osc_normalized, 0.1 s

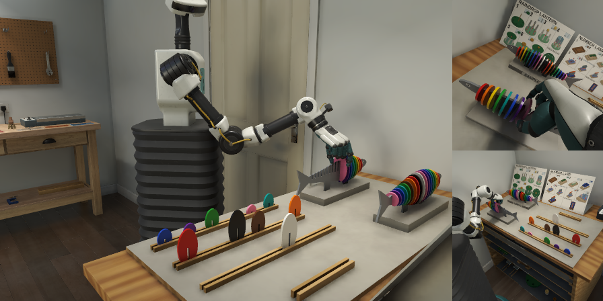R 603 -226 126, 17 14 -98, 72 -69 3, 32, tips 15 15 124, 15 79 125, 6 45 63, -10 43 56, -22 41 51. Base. Camera 351 -1474 439, -12 97 -22, 99 12 -1

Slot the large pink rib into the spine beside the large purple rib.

[0.000, 0.000, -0.013, 0.000, 0.000, 0.000, 0.66, 0.000, 0.000, 0.000, 0.000, 0.000, 0.000, 0.000, 0.000, 0.000, 0.000, 0.000, 0.000, 0.000, 0.000, 0.000, 0.000, 0.000, 0.000]
